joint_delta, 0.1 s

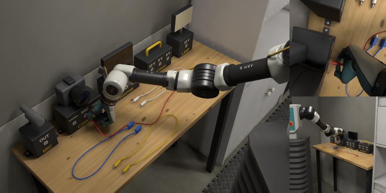R joints 38 30 46 -153 69 -40, 616 -420 42, 80 16 -58, -52 -30 -80, 0, tips 14 35 106, 20 56 108, 6 45 63, -10 43 56, -22 42 51. Torso joints 450. Base. Camera 519 475 1018, -9 -72 -69, -99 12 1

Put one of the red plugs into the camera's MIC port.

R504500494500497497499t504516491i502484490m500499500r500500499l501500500 B500500500
